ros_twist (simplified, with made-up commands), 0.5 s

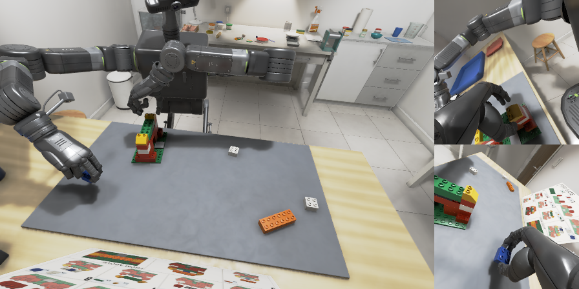R 610 -160 73, 0 0 -100, 39 92 0, 27, tips 14 26 124, 24 67 125, 6 68 125, -10 43 56, -22 42 51. L 372 -46 125, 0 0 -100, -3 100 0, 44, tips 15 -17 124, 24 -76 125, 7 -77 125, -10 -41 60, -22 -40 55. Base. Camera 964 172 525, -74 3 -68, -1 100 5

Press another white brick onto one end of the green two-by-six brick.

right_twist: {linear: {x: 0.000, y: -0.001, z: 0.000}, angular: {x: 0.00, y: 0.00, z: 0.00}}
right_gripper: {position: 0.012}
right_thumb: {thumb_x: 0.000, thumb_y: 0.000, thumb_z: 0.000}
right_index: {index_x: 0.000, index_y: 0.000, index_z: 0.000}
right_middle: {middle_x: 0.000, middle_y: 0.000, middle_z: 0.000}
right_ring: {ring_x: 0.000, ring_y: 0.000, ring_z: 0.000}
right_little: {little_x: 0.000, little_y: 0.000, little_z: 0.000}
left_twist: {linear: {x: 0.022, y: 0.093, z: 0.047}, angular: {x: 0.00, y: 0.00, z: -0.11}}
left_gripper: {position: 0.045}
left_thumb: {thumb_x: 0.000, thumb_y: 0.000, thumb_z: 0.000}
left_index: {index_x: 0.000, index_y: 0.000, index_z: 0.000}
left_middle: {middle_x: 0.000, middle_y: 0.000, middle_z: 0.000}
left_ring: {ring_x: 0.000, ring_y: -0.001, ring_z: 0.003}
left_little: {little_x: -0.001, little_y: 0.000, little_z: 0.002}
cmd_vel: {linear: {x: 0.000, y: 0.000}, angular: {z: 0.000}}
